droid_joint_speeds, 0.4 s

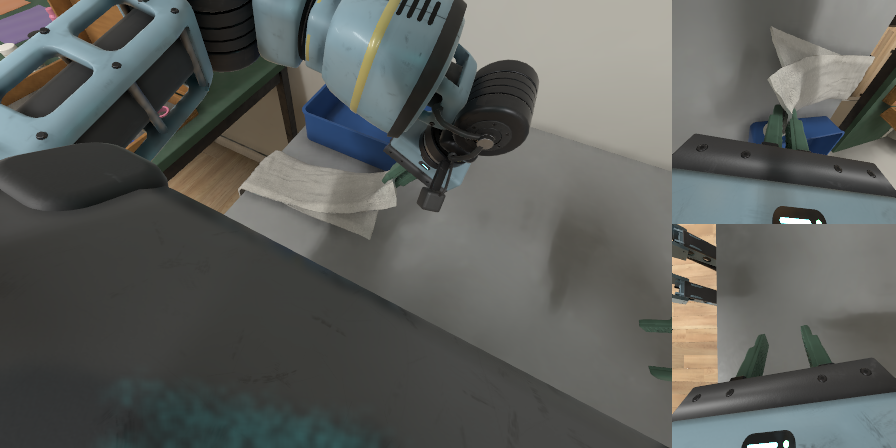R joints 115 82 -93 118 115 -73 -68, 386 -316 141, -8 49 -87, 99 17 0, 47. L joints 125 12 -104 97 -92 100 82, 482 86 137, 11 42 -90, 0 91 42, 6. Torso joints 414. Base. Head 29 60. Camera 168 32 503, 44 24 -87, 48 -88 0

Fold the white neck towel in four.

[0.00, 0.00, 0.00, 0.00, 0.00, 0.00, 0.00, 0.58, -0.09, -0.21, 0.00, -0.21, -0.01, -0.02, 0.04, 0.94, 0.000, 0.000, 0.000, 0.000, 0.00, 0.00]
